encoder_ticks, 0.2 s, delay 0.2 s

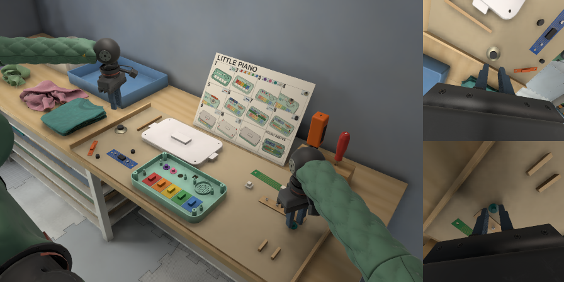R joints 103 62 -106 116 94 -83 -11, 688 -329 37, 0 0 -100, -89 45 0, 23. L joints 124 72 -118 118 -80 89 -25, 645 431 129, 0 0 -100, -93 -38 0, 22. Torso joints 459. Camera 33 -596 802, 60 54 -59, 67 -74 1
3225,2751,840,3365,3114,1100,1928,23,3453,2864,704,3385,1142,3057,1766,22,459

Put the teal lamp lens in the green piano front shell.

3223,2751,835,3365,3110,1106,1928,23,3453,2864,703,3386,1141,3056,1766,22,460
